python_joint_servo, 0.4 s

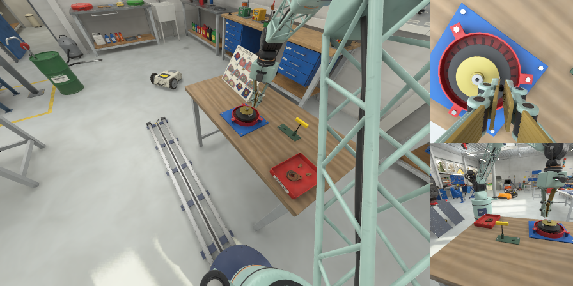R joints -30 46 78 -1 56 -151, 818 458 146, 0 -1 -100, 3 -100 1, 7. Torso joints 153. Base. Camera 43 252 697, 52 34 -78, 55 -83 0
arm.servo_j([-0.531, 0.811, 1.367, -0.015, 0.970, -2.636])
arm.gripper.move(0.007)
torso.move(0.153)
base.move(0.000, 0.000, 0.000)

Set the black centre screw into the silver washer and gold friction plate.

arm.servo_j([-0.573, 0.844, 1.324, 0.001, 0.978, -2.949])
arm.gripper.move(0.000)
